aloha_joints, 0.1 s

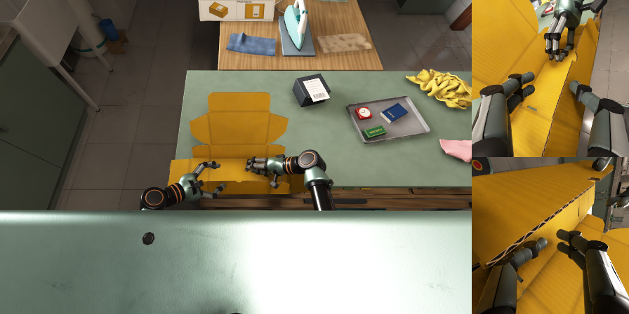R joints -8 0 86 52 -73 -88, 394 -60 874, 17 75 -64, 19 61 77, 14, tips 0 -14 143, 12 17 147, -12 18 147. L joints -30 -1 105 67 -53 -24, 348 65 928, 50 -73 -45, -85 -35 -38, 55, tips 0 39 145, 12 -33 146, -12 -33 147. Torso joints 890. Base. Head 0 66. Camera 105 3 1628, 41 0 -91, 0 -100 0
[-0.523, -0.010, 1.826, 1.165, -0.921, -0.424, 0.44, 0.000, 0.039, 0.145, 0.012, -0.033, 0.146, -0.012, -0.033, 0.147, -0.140, -0.002, 1.502, 0.903, -1.269, -1.541, 0.11, 0.000, -0.014, 0.143, 0.012, 0.017, 0.147, -0.012, 0.018, 0.147, 0.890, 0.000, 0.000, 0.000, 0.002, 1.150]

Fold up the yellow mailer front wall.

[-0.469, -0.017, 1.769, 1.146, -0.920, -0.415, 0.38, 0.000, 0.035, 0.145, 0.012, -0.030, 0.146, -0.012, -0.031, 0.146, -0.131, 0.009, 1.457, 0.918, -1.259, -1.566, 0.41, 0.000, -0.052, 0.148, 0.012, 0.018, 0.147, -0.012, 0.018, 0.147, 0.888, 0.000, 0.000, 0.000, 0.004, 1.150]
